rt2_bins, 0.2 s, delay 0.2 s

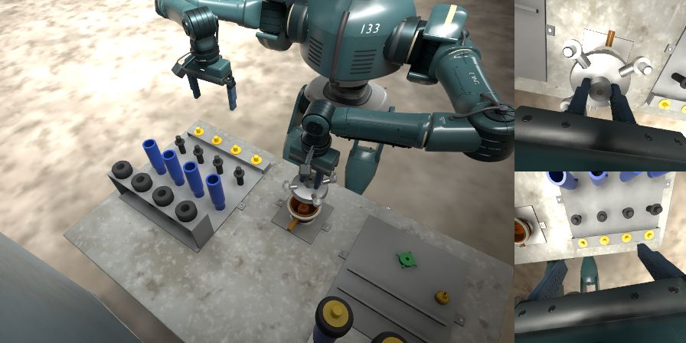R 337 -272 1027, -1 -1 -100, 0 -100 1, 110. L 393 47 907, 2 1 -100, -11 -99 -1, 32. Base. Camera 868 186 1537, -54 -34 -77, -48 88 -5

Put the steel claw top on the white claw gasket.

0 128 128 128 128 128 128 0 128 127 127 128 128 128 202 128 128 128
